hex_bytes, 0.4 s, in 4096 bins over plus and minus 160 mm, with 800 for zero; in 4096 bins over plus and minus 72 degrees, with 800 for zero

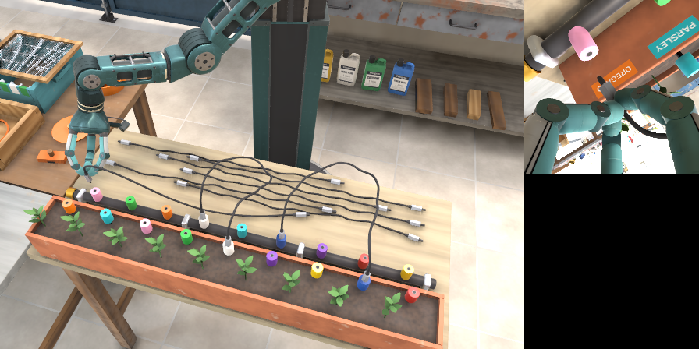R -435 852 701, -9 68 -73, 24 -70 -68, 1, tips 0 3 142, 10 6 151, -10 6 151. Base. Camera 982, 0 78 63, 100 0 0

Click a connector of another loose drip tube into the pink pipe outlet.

83077F8847EE806828AAB800800800800800800800800800800800800
